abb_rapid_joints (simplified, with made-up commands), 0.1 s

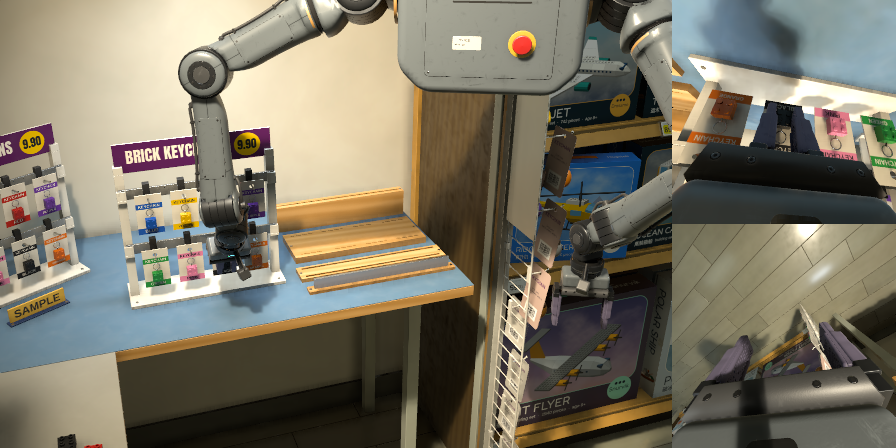R joints -46 26 -23 102 0 -50 34, 50 -240 27, 0 0 -100, 0 100 0, 94. L joints -24 67 -72 79 45 -19 100, 106 583 68, 53 28 -80, -47 88 0, 23. Torso joints 675. Base. Camera -1506 30 992, 89 16 -44, 17 -99 -1
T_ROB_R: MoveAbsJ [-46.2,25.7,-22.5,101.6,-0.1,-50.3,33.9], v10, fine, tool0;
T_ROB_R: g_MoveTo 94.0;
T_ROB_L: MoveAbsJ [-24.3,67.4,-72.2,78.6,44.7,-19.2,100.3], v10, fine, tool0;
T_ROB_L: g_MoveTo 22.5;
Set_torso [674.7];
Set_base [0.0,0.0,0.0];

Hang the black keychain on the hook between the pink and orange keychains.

T_ROB_L: g_MoveTo 40.5;
Set_base [-0.1,0.0,0.0];
